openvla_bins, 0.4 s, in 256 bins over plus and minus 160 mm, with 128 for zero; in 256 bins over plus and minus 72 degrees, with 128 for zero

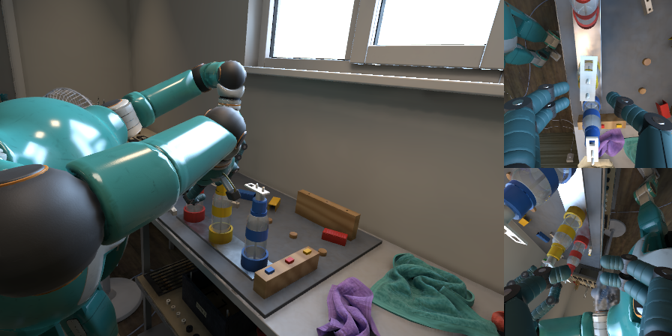R -101 49 676, -24 47 85, -77 44 -46, 34, tips 0 -29 129, 12 22 131, -12 22 131. L -77 -16 838, -11 95 31, 82 -9 56, 49, tips 0 33 145, 12 -32 147, -12 -33 147. Base. Camera 510, 8 -95 -31

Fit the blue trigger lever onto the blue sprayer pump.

166 149 104 114 74 77 49 128 133 127 128 127 127 128 127 127 128 123 127 128 128 128 100 128 128 128 128 128 128 128 128 128 128 128 128
